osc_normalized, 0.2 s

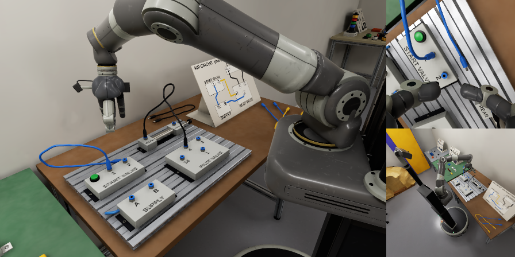R 673 49 172, -5 21 -98, 57 -79 -20, 26, tips 0 -26 157, 30 122 159, 0 23 160, -30 124 157. Base. Camera 137 617 590, 34 -80 -50, -92 -39 -1

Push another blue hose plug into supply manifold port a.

[0.059, -0.058, -0.168, -0.104, 0.165, 0.116, 0.67, 0.000, 0.000, 0.000, 0.000, 0.000, 0.000, 0.000, 0.000, 0.000, 0.000, 0.000, 0.000, 0.000, 0.000, 0.000]
